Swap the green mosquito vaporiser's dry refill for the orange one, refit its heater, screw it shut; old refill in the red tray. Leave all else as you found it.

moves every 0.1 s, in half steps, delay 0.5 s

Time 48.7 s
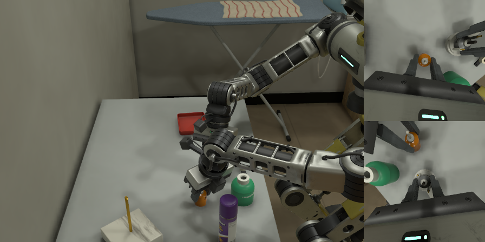C533 R512682468486593467409501541030e554653545 L504683446481594528582500557030e579626397

R494458533500508500500e494492515 L505422520500518500500
R489472563500514500500e494506542 L512420534500524500500
R483484593500524500500e489504578 L523440557500528500500
R481490611500530500500e488498600 L529468575500530500500
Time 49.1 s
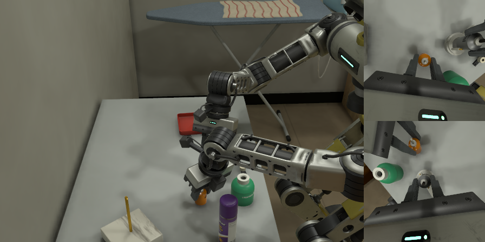C533 R512672468486593467409500541030e552649545 L504681446481594528582500557030e579626397

R479496620500536500500e495498606 L528492579500526500500
R479504620500540498500e503496604 L524506570500520500500
R481508621500540498500e512494602 L519510550500512500500
R481512621500540498500 L513506530500506500500
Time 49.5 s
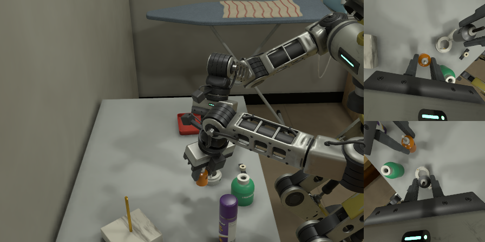C533 R511662475484593468411500546030e550646548 L505666450484594530588500547030e577620398

R481518621502538500500 L505504514
R480524616502536500500 L501502504
R483532603500530500500
R486538581500522498500
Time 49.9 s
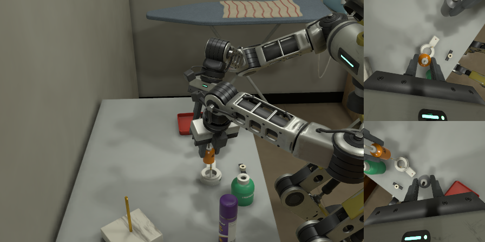C533 R507661500476593473426500567030e549646570 L511662465490594532595500530030e573619403

R492536550500512500500
R497530520
R499518504502502500500
hold
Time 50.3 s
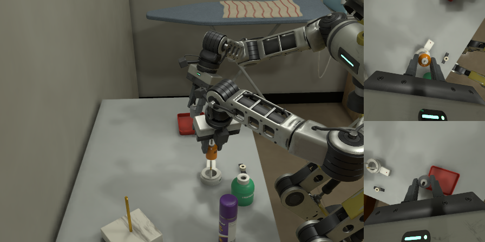C533 R502665525470593481447500585030e555647589 L513663469491594533596500527030e572619404

R500500498500500500500
hold
hold
hold
